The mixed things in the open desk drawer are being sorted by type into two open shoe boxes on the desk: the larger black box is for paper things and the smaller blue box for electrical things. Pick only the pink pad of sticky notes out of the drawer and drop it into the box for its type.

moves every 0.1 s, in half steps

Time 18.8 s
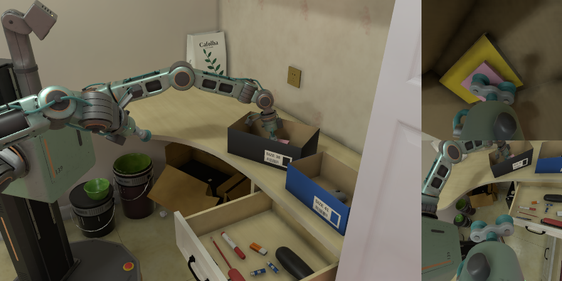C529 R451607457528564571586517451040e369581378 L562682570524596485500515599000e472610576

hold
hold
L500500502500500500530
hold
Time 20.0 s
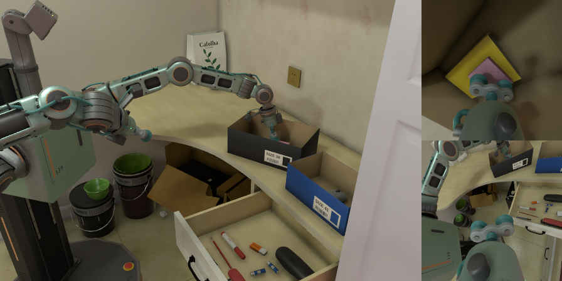C529 R452607458528564571586517451040e370581378 L561675570524596485500515599040e470604576

L468392497501500494500
L454386495509498479500
L442392495515496464500
L435408497519494455500e398368445
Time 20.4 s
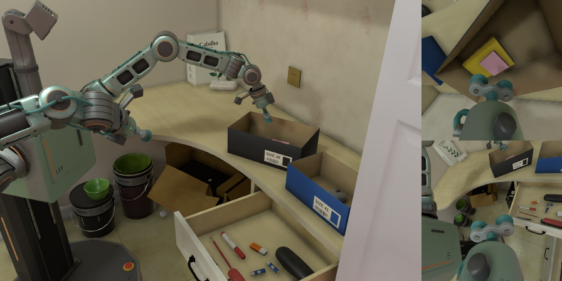C529 R452607458528565571586517451040e370581378 L552652570539591490500510599040e456577572

L436432500519494453500
L455458500515496464500
L473478500509496479500
L489494502504498491500
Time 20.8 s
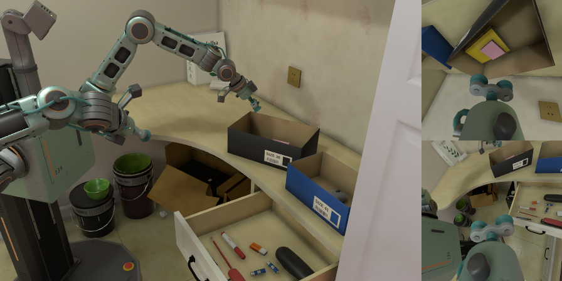C529 R451607457528564571586517451040e370581378 L542640570563578501498500600040e440562563

L496500499
hold
hold
hold
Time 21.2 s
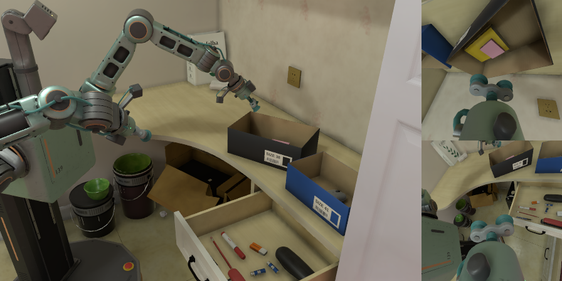C529 R451607458528564571586517451040e370581378 L541640570564577502498500600040e439561563

hold
hold
L500500500
hold
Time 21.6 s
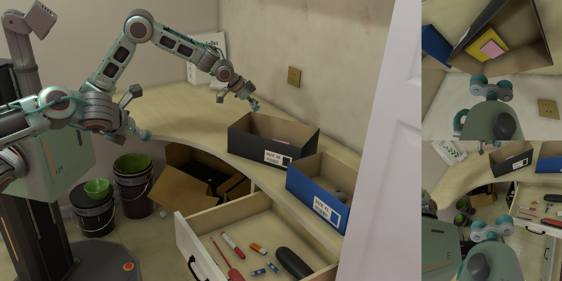C529 R451607458528564571586517451040e369581378 L541640570564577502498500600040e439561563

done
